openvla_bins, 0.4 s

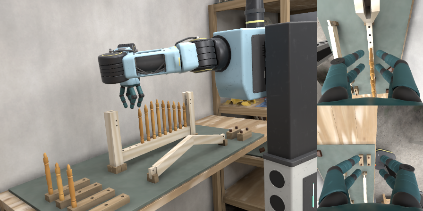R 501 -149 1545, 8 98 18, 72 6 -69, 43, tips 19 -30 131, 19 30 131, -19 30 131, -19 -30 131. L -112 -5 1274, 8 98 19, -67 -9 74, 25, tips 19 21 131, 19 -21 131, -19 -21 131, -19 21 131. Base. Camera 485, -8 -98 -18

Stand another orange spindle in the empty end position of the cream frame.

128 128 128 128 128 128 100 128 128 128 128 128 128 128 128 128 128 128 128 97 126 88 132 181 138 57 128 128 128 128 128 128 128 128 128 128 128 128 128 128 128
